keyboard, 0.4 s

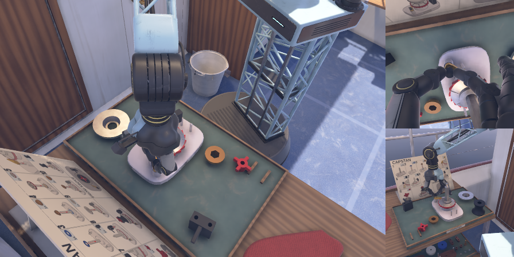R -53 595 353, -5 100 0, -62 -4 79, 12, tips 0 -19 175, 30 97 176, 0 16 177, -30 94 176. Camera 699, 5 79 61, 100 -7 0

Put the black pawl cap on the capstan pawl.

> f1 s1 x12
